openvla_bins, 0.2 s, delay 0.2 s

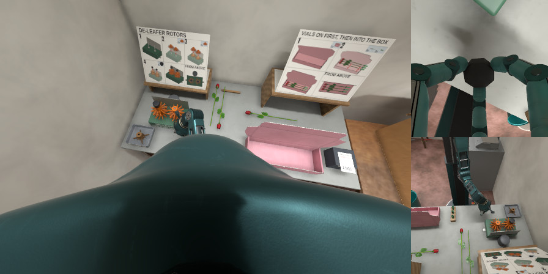R -118 -11 835, 1 38 93, 100 8 -4, 35, tips 0 -26 152, 22 12 152, -23 13 152. Base. Camera 863, 0 -38 -93

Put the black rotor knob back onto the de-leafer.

117 97 115 129 122 112 35 128 128 128 128 128 128 128 128 128 128 128 128
